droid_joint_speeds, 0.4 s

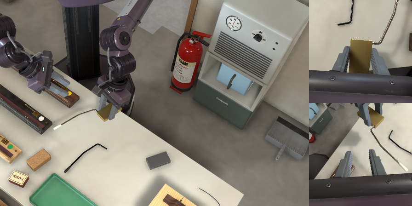R joints -40 125 38 100 -31 43 80, 555 -191 166, 20 65 -73, 95 -30 -1, 32. L joints 112 -8 -121 46 -61 41 90, 636 -72 104, 11 -24 -96, -91 -42 0, 40. Torso joints 647. Camera 1333 -270 1208, -51 27 -82, 32 94 11

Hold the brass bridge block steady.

[0.00, 0.00, 0.00, 0.00, 0.00, 0.00, 0.00, 0.70, -0.19, 0.04, 0.04, 0.04, 0.06, -0.33, 0.45, 0.73, -0.001]
